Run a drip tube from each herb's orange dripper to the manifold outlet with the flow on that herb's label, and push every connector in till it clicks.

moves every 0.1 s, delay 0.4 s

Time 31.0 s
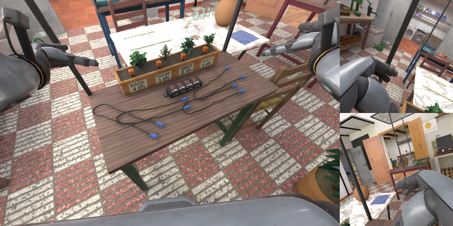C553 R578546346473550582585473545096t517487622i529606624m506607625r482607621e630555234 L437553337540550577589500454096t517513622i529394624m506393625r482393621e376534229

hold
B500500497
B500500488
B500500475
R501500500 L501500500 B500500462
R502500499 B500500452
B500500444
L501500500 B500500437
B500500431
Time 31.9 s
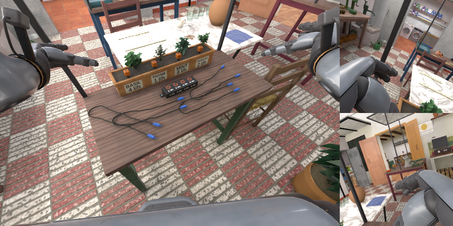C553 R578546346473550582585473544096t517487622i529606624m506607625r482607621e630555236 L437553337540550577589499454096t517513622i529394623m506393625r482393621e376534227

R501500500 B500500426
L501499501 B500500423
B500500423
B500500425
L500500499 B500500428
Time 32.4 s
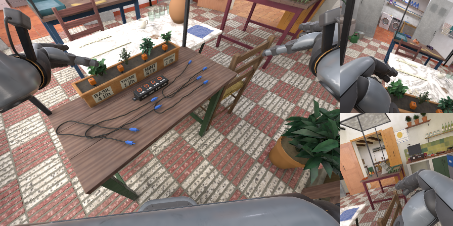C553 R578546345473550582585473545096t517487622i529606624m506607625r482607621e629556238 L438553337540550577589500454096t517513622i529394623m506393625r482393621e376533226

B500500433
B500500441
B500500450
R499500500 L499500499 B500500460
B500500471
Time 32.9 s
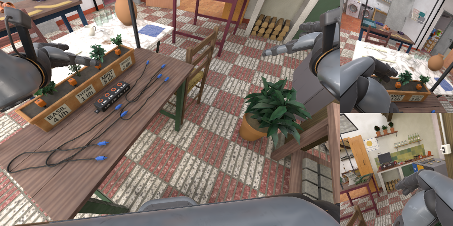C553 R578546345473550582585473545096t517487622i529606623m506607625r482607621e629556237 L438553338540550577589500454096t517513622i529394623m506393625r482393621e376531226

B500500483
R498499501 L498500500 B501500494
B510500500
B525500502
B540500501
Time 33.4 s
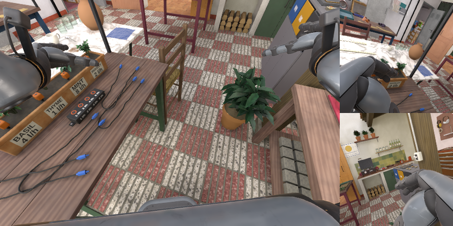C553 R578546345473550582585473545096t517487622i529606623m506607625r482607621e629556235 L438553337540550577589500454096t517513622i529394623m506393625r482393621e376533229

B550500500
R500503505 B552500500
B548500500
B538500500
B524500500
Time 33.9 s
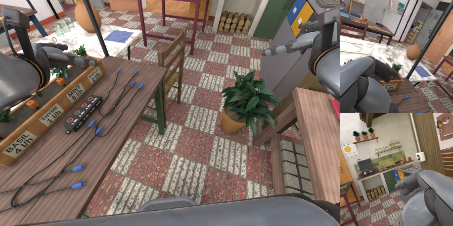C553 R578546346473550582585473544096t517487622i529606623m506607625r482607621e630555232 L437553337540550577589500454096t517513622i529394623m506393625r482393621e376534227

B509500501
B501500507
B499500518
B499500532
R498501503 L498501501 B500500543
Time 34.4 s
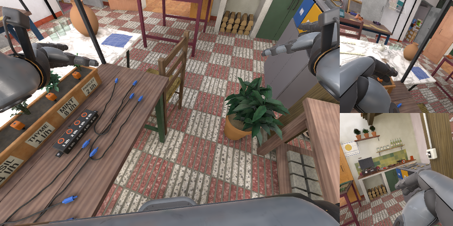C553 R578547345473550582585473545096t517487622i529606623m506607625r482607621e630555233 L437553337540551576589499454096t517513622i529394623m506393625r482393621e376534228

B500500552
R498499501 B500500559
R499499499 B500500566
B500500572
L499500500 B500500576
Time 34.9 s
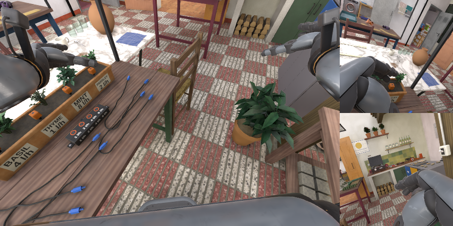C553 R577546346473550582585473545096t517487622i529606623m506607625r482607621e630555232 L437553337540550576589500454096t517513622i529394623m506393625r482393621e376534231

B500500577
B500500577
B500500576
B500500573
B500500567
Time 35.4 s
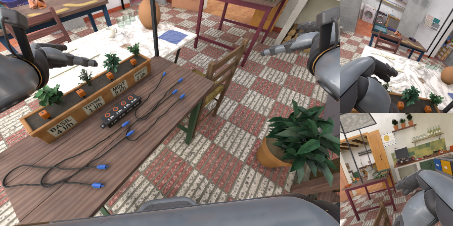C553 R577546346473550582585473545096t517487622i529606623m506607625r482607621e630555231 L437553337540550576589500454096t517513622i529394623m506393625r482393621e376536233

B500500560
B500500551
L501500500 B500500542
B500500531
R501500499 B500500520
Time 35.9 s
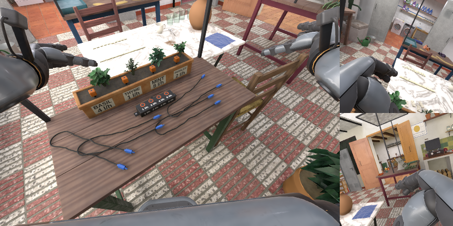C553 R577546346473550582585473545096t517487622i529606623m506607625r482607621e630555235 L437553337540550576589500454096t517513622i529394623m506393625r482393621e375536229

L501500501 B500500508
R502500499 L502500501
hold
hold
hold
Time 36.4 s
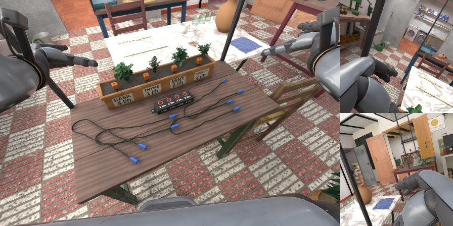C553 R577546346473550582585473544096t517487622i529606623m506607625r482607621e630555234 L437553337540550577589500454096t517513622i529394623m506393625r482393621e376535230

L499500500
hold
hold
hold
Lm500504500
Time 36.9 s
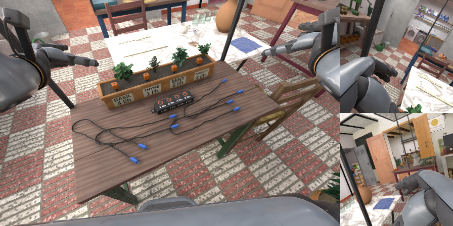C553 R578546346473550582585473545096t517487622i529606623m506607625r482607621e630556234 L437553337540550577589500454096t517513622i529394623m506393625r482393621e376534229

Lm500524498r501516502
Lm500550481r504543493
Li500501500m500555457r505562466
Lm500535457r503548449
Lm500513474
Lm500503492
Lm500501495r500501493
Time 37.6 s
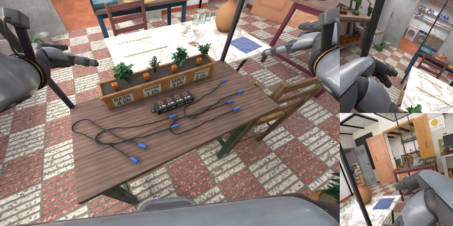C553 R578546346473550582585473545096t517487622i529606623m506607625r482607621e630556234 L437553337540550577589500454089t517513622i529394623m506420621r484412622e376534229

Lr500500495
Rm500496500
Rm500476498r501485501 Lr500499498
Rm500450481r504457493
Ri500499500m500445457r505438466
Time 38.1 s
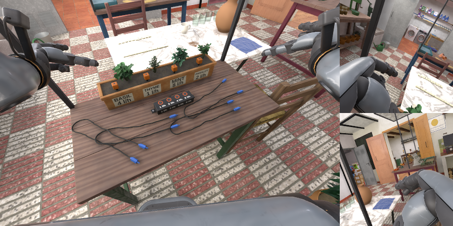C553 R578546346473550582585473545096t517487622i529606623m506607625r482607621e630556234 L437553337540550577589500454071t517513622i529395624m506456578r487460571e376534229

Rm500465457r503452449
Rm500487474r501478458
Rm500497492r500496480
Rm500499495r500499493
Rr500500496
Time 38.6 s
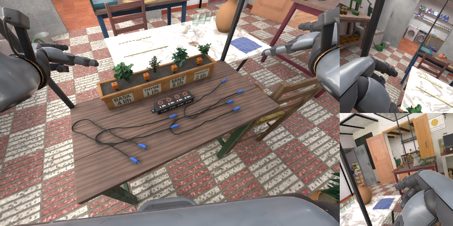C553 R578546346473550582585473545077t517487622i529606624m506557605r486562612e630556234 L437553337540550577589500454071t517513622i529395624m506456575r487460567e376534229

R500501500
R500503501498500501500
R500506503496499502500r500500499e500502504
R500510505494498502500e500506506
R499515507492498503500e501505508
